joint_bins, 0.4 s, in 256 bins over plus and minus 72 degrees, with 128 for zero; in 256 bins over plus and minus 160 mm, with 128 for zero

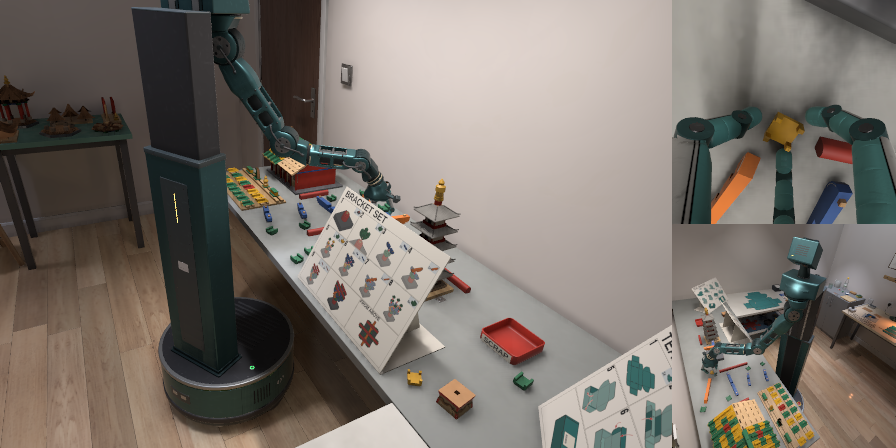R joints 62 26 60 12 -48 161, 333 -444 17, 0 0 -100, -67 74 0, 51, tips 0 -34 153, 29 17 153, -29 17 152. Torso joints 704. Base. Camera -997 -1025 729, 78 43 -45, 51 -86 5

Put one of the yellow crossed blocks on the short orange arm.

128 128 128 128 128 128 61 128 131 128 125 126 128 131 127 128 128 128 128 128
